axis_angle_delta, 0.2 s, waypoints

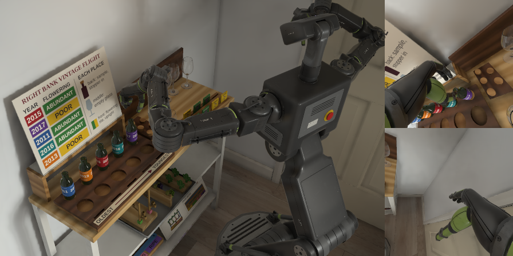R 365 -331 331, 0 0 -100, 96 -27 0, 96, tips 15 -12 123, 21 106 124, 4 106 125, -13 107 122, -28 104 102. L 470 450 197, 2 9 -100, -91 -40 -5, 39, tips 15 -20 125, 24 -73 125, 6 -74 126, -10 -41 63, -21 -39 57. Base. Camera -748 1101 1256, 60 -47 -65, -59 -81 4

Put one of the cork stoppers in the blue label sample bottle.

right position: 0.0 0.0 0.0; rotation: 0.95 0.06 0.30 0.4
left position: 2.3 -2.5 2.2; rotation: -0.08 0.02 -1.00 10.4; gripper: 4.2; thumb: 0.0 0.2 0.0; index: 0.0 -0.1 0.0; middle: 0.0 -0.1 0.0; ring: 0.0 0.1 0.2; little: 0.1 0.0 0.2
base: 0.0 0.0 0.0
